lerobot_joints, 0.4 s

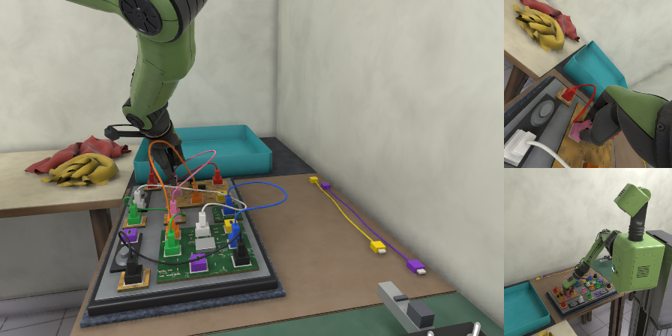R joints -50 73 125 -34 54, 320 -356 77, 9 -18 -98, 96 28 4, 7, tips 14 30 125, 16 61 126, 6 45 64, -10 43 57. Torso joints 756. Base. Camera -404 -667 359, 94 15 -32, 15 -99 -1
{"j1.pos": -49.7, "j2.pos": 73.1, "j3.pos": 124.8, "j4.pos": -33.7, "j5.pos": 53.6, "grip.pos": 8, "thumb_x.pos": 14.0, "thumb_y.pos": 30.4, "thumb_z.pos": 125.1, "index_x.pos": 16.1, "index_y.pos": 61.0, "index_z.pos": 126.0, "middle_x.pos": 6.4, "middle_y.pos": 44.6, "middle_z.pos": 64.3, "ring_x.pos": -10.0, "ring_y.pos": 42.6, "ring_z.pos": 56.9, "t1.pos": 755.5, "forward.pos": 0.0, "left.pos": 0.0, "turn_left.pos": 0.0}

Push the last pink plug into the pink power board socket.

{"j1.pos": -49.4, "j2.pos": 72.2, "j3.pos": 124.0, "j4.pos": -32.3, "j5.pos": 53.3, "grip.pos": 0, "thumb_x.pos": 16.2, "thumb_y.pos": 42.5, "thumb_z.pos": 122.0, "index_x.pos": 17.3, "index_y.pos": 51.4, "index_z.pos": 123.3, "middle_x.pos": 6.3, "middle_y.pos": 44.8, "middle_z.pos": 63.7, "ring_x.pos": -10.0, "ring_y.pos": 42.5, "ring_z.pos": 57.2, "t1.pos": 755.6, "forward.pos": -0.1, "left.pos": 0.0, "turn_left.pos": 0.0}
